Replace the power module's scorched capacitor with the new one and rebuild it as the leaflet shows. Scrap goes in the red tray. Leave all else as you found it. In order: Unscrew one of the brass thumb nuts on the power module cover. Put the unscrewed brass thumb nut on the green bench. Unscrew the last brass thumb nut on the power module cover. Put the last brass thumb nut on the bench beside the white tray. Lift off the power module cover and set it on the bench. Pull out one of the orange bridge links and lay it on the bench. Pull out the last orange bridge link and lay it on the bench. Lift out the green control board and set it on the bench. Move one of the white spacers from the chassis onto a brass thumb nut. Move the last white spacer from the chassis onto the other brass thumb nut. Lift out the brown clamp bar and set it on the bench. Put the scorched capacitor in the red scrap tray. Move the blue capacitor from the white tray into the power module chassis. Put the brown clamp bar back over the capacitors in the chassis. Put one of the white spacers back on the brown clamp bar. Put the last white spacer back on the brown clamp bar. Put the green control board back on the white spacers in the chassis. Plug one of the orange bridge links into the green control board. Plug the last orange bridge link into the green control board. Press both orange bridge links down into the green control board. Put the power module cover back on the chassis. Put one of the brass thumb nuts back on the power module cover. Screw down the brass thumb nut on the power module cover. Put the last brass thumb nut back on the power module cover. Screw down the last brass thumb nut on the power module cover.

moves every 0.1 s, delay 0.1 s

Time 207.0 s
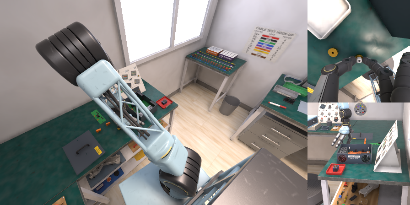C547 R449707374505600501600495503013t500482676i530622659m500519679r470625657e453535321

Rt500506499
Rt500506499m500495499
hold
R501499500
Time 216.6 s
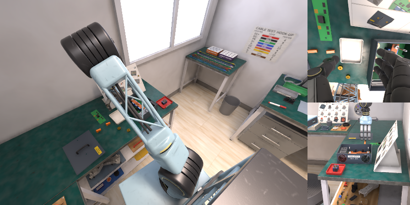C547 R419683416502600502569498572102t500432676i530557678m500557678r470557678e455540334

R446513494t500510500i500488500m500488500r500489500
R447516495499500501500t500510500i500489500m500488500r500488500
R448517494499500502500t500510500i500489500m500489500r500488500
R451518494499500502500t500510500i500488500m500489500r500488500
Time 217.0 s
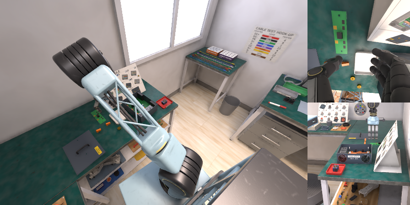C547 R396689413501600500569500573078t500442676i530543678m500543678r470543678e444550334

R457518493499500502500t500510500i500489500m500489500r500489500
R463517494t500511500i500495500m500495500r500495500
R472513496t500512500i500496500m500495500r500496500
R479509496500500501500t500512500
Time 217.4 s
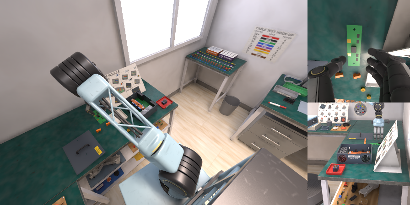C547 R380696410500600499569501573057t500454676i530534678m500534678r470534678e436560335

R489504497t500512500
Rt500502499i500497499m500497499r500497499
R500500500500500501500t500501500i500499500m500500499r500499500
Rt500502500m500501500
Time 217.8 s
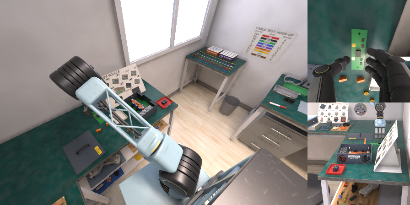C547 R376698410499600498569502573046t500462676i530531678m500531678r470532678e434562335

Rt500504500i500499500m500499500r500499500
Rt500507499i500497499m500497500r500497499
R500505500t500502500i500501500m500500501r500501500
R500515499m500501500r500501500
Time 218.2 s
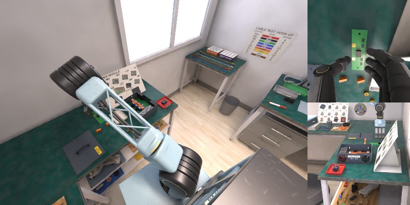C547 R376698410499600498569502573040t500466675i530530678m500530678r470530678e434562335

R500522499
R500523500m500501500
R501520501500500501500
R501516501
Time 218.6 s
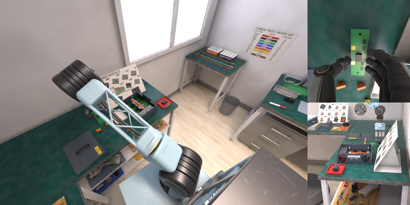C547 R376708409498600498569503573043t500466676i530532678m500532678r470532678e432567338

R500509501
R500504500
hold
hold
Rt500503500i500497500m500497500r500497500
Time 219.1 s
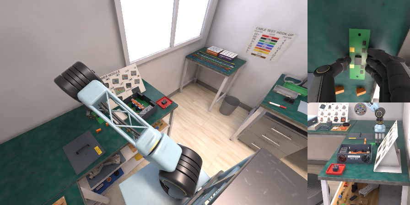C547 R376710410498600498569503573043t500466676i530532678m500532678r470532678e432569338

Rt500507500i500493500m500493500r500493500
Rt500510500i500490500m500490500r500490500
Rt500511500i500489500m500488500r500489500
Rt500506498i500497499m500497499r500496499
Rt500514494i500493497m500494497r500493497
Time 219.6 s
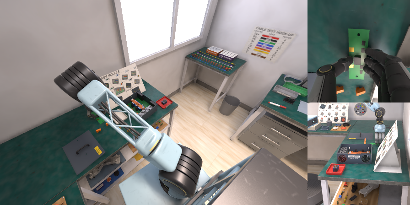C547 R376710410498600499569502573031t500471677i530525679m500525679r470525679e432568338

Rt500523490i500489495m500489495r500489495
Rt500524490i500487496r500487496
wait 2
R499493499
R500482500
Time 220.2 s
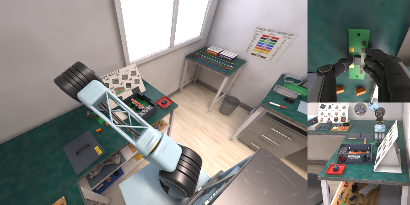C547 R376710410498600498569502573031t500472676i530526678m500526678r470526678e432568338

R506469503
R514461505
R528462506
R539467505
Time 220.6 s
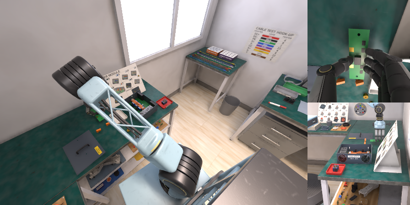C547 R379699410498600498569503573031t500472676i530526678m500526678r470526678e436561336

R548474503
R552479501
R554484502
R554488504
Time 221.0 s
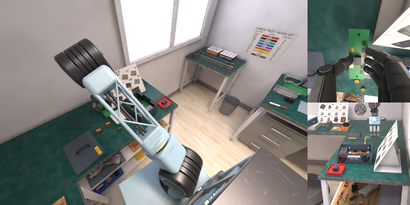C547 R401686412497600499569503573031t500472676i530526678m500526678r470526678e451544335

R555491506
R554492509
R554494518e520490509
R553497526
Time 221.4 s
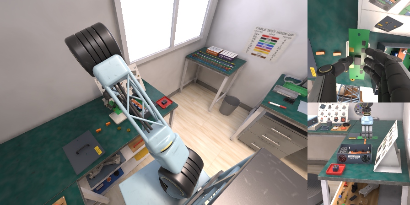C547 R424682416497600498569503573031t500472676i530526678m500526678r470526678e461537338

R549499531
R546498532
R543498532
R540500529
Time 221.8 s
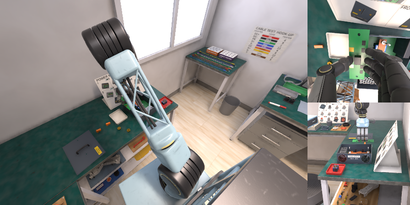C547 R445682429498600498569503573031t500472676i530526678m500526678r470526678e469537347

R538500524
R534500517
R524503511501500500500
R514506506
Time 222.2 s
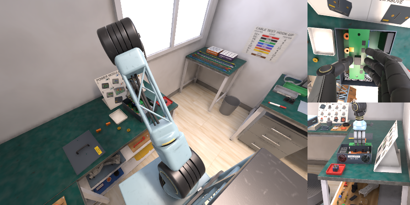C547 R460682438498600498569503573031t500472676i530526678m500526678r470526678e475538353

R506505502
hold
hold
hold
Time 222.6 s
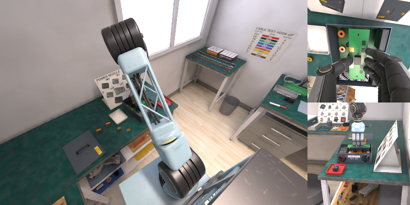C547 R462684439498600499569503573031t500472676i530526678m500526678r470526678e476539354

R499502499501500499500
R499504498
R498504498
R498504500501500500500
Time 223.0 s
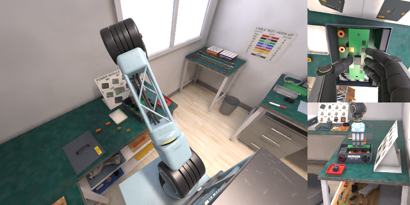C547 R462685439498600499569502573031t500472676i530526678m500526678r470526678e475539353

R498503499
R499502497
R500502498
R501502499
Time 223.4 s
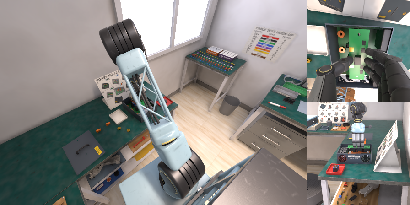C547 R462686439499600500568501573031t500472676i530526678m500527678r470526678e474539353

hold
R500502500
R499501500
R498501500
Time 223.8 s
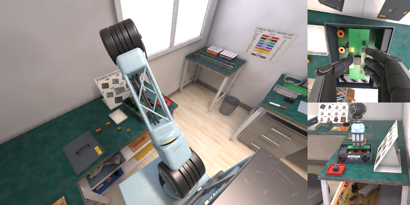C547 R462687439499600500569501573031t500472676i530526678m500527678r470526678e474540353

R499500499
R500500498
hold
hold
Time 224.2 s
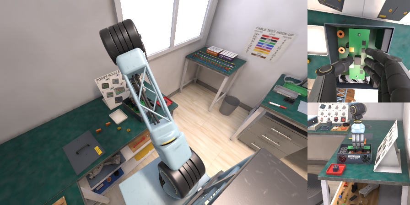C547 R462687438499600500569501573031t500472676i530527678m500527678r470527678e474540353

hold
R499506499
R499512499
R499517500
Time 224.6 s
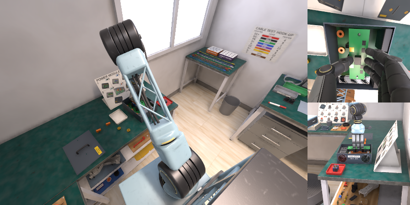C547 R462689438499600500569501573031t500473676i530527679m500527678r470527678e474541354

R500518500
R500516500
R500513499
R499508499
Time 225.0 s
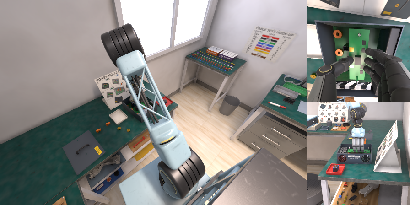C547 R462696439499600500569501573031t500473676i530527679m500527678r470527678e473544358

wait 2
Rt500520492i500488496m500489497r500488496
Rt500510496i500495498m500495498r500495498
Rt500498499i500503499m500503499r500503499
Rt500493501i500505500m500505500r500505500
Rt500491501i500505500m500505500r500505500
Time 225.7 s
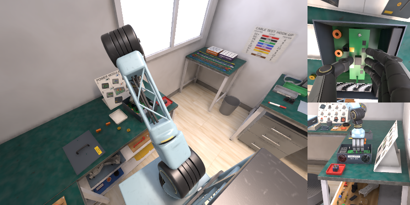C547 R462696438499600500569501573032t500473675i530528678m500528677r470528678e472544358

Rt500491501r500505500
Rt500493501r500504501
Rt500497501r500503501
Rt500501500r500500501
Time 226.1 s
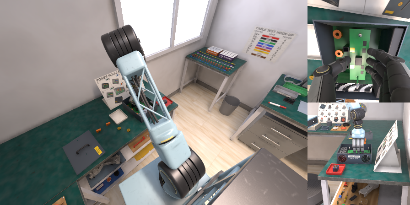C547 R462697438499600500569501573045t500464676i530532678m500533678r470533678e473544358

Rr500499500
hold
hold
R500491500r500499500
R500482501m500499500
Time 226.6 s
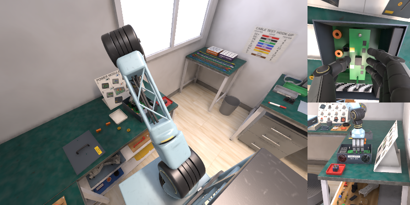C547 R462696438498600500569501573044t500465676i530532678m500533678r470533678e473544357

R501474501
R502472501
R500475499
R497482496500499500500
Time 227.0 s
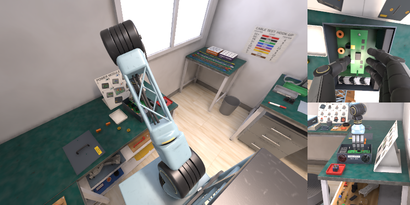C547 R462685439498600501569501573044t500465676i530532678m500532678r470533678e475538352

R497491497
hold
hold
hold
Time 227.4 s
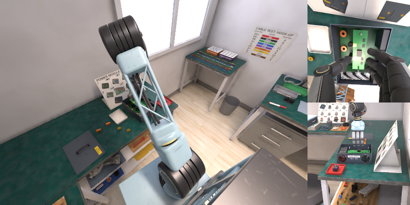C547 R461682438498600501568501573043t500465676i530533678m500532678r470533678e475537351

Rm500501500
Rt500492503i500513503m500509503r500513503
Rt500473506i500538503m500527505r500539503
Rt500455504i500574490m500546503r500574489
Rt500451498i500568483m500548498r500568483
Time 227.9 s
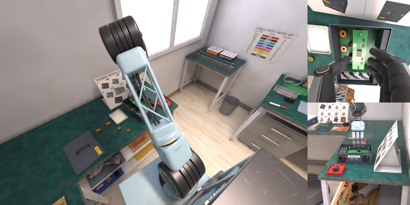C547 R461682438498600500568501573074t500451680i530556682m500549682r470557683e475537351

Ri500553477m500533495r500552477
Rt500480494r500523486
Ri500514490r500513490
Rm500502499
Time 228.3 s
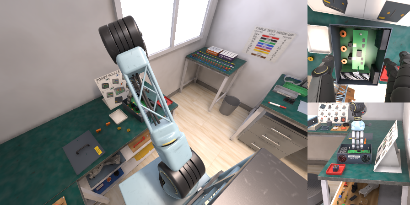C547 R461682438498600500568501573152t500410677i530621660m500589679r470620661e475537351

R499500499500499500500t500499499m500499500
R495499495500496500500t500504500m500495500
R489499490500493500500t500507500m500492500r500501499
R482498484501489501500t500510499m500490499
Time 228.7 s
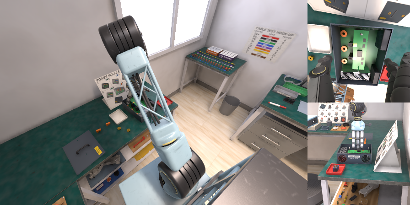C547 R460682436498600500565501576152t500411677i530623659m500586679r470624657e475536350

R476498479502486501500t500510499m500490499
R473498475502484501500t500509499m500490499
R469499474501482501500t500507500m500490500
R470499474501482501500t500506500m500490500
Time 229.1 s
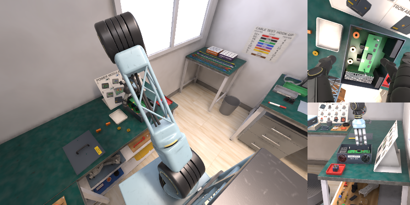C547 R449681427497600502547500588127t500423676i530623659m500573678r470625657e475532344

R470500472501482501500t500506500m500489500
R469501470501482502500t500507499m500489500
R468501472501482502500t500508499m500489500
R469501472501482502500t500508499m500489500
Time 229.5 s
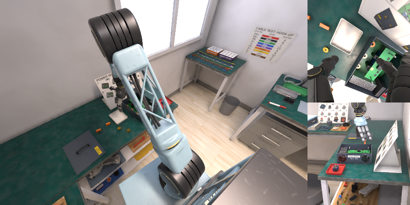C547 R436681415494600503522498598107t500430676i530623659m500560678r470625657e474530339

R469502473501482502500t500508500m500488500
R470503473501482502500t500509500m500488500
R469505473500483502500t500509500m500488500
R469506471500483502500t500510500m500488500
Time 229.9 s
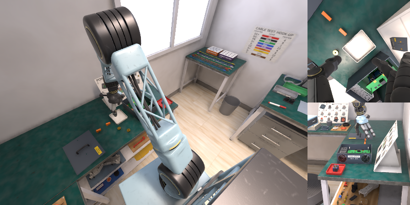C547 R423683403491600503495497600084t500439676i530623659m500546678r470625657e472529336

R470507472500482503500t500510500m500488500
R472509473500482503500t500509500m500488500
R473510474500482502500t500510500m500488500
R471511473500482502500t500511500m500495500
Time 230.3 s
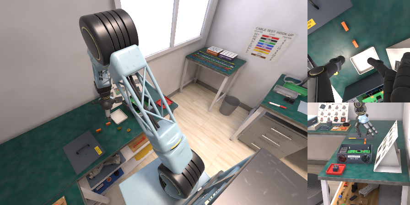C547 R410686391488599500469496595059t500449676i530623659m500532678r470625657e470530335

R470510472500482503500t500512500m500495500
R471513473500483503500t500512500
R472515476499483503500t500512500
R475514480499485502500t500512500
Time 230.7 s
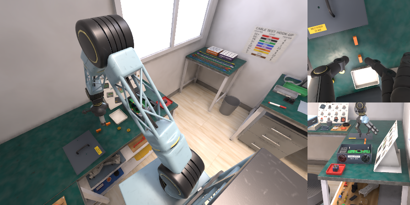C547 R398691379485599497445494583041t500462676i530623659m500526678r470625657e465534338

R480511484499487502500t500504499i500501499m500491498r500498502
R485509486500490502500t500501500i500502498m500500501r500501500
R489508490500493501500t500502500m500501500
R495504495499496501500t500505499i500502498m500497499r500499501
